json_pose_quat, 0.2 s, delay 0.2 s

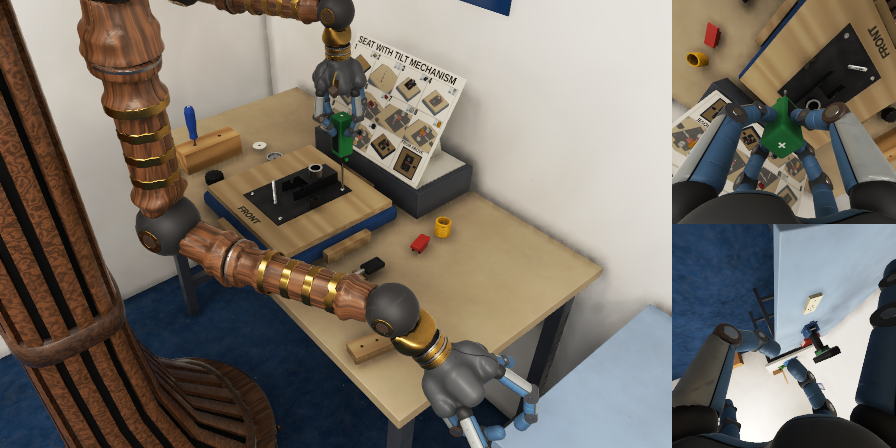R 363 -772 941, 35 -66 -67, 49 -48 73, 21, tips 0 -20 163, 146 0 158, 0 20 163, -143 0 161. L 626 -3 1060, 2 -3 -100, -100 -2 -2, 35, tips 0 26 178, 28 1 179, 2 -28 179, -27 -2 178. Base. Camera -158 -1012 1772, 47 62 -62, 79 -61 -2
{"right": {"position": [0.363, -0.772, 0.941], "rotation": [0.404, 0.857, 0.314, 0.056], "gripper": 0.021, "thumb": [0.000, -0.020, 0.163], "index": [0.146, 0.000, 0.158], "middle": [0.000, 0.020, 0.163], "ring": [-0.143, 0.000, 0.161]}, "left": {"position": [0.626, -0.003, 1.060], "rotation": [0.004, 0.715, -0.699, 0.015], "gripper": 0.035, "thumb": [0.000, 0.026, 0.178], "index": [0.028, 0.001, 0.179], "middle": [0.002, -0.028, 0.179], "ring": [-0.027, -0.002, 0.178]}, "base": [0.000, 0.000, 0.000]}

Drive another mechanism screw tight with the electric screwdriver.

{"right": {"gripper": 0.022, "thumb": [0.000, -0.021, 0.163], "middle": [0.000, 0.021, 0.163], "ring": [-0.147, 0.000, 0.156]}, "left": {"position": [0.625, -0.002, 1.056], "rotation": [0.003, 0.714, -0.700, 0.014], "gripper": 0.020, "thumb": [0.000, 0.003, 0.164], "index": [-0.008, 0.001, 0.156], "middle": [0.001, 0.008, 0.156], "ring": [0.008, -0.002, 0.156]}}
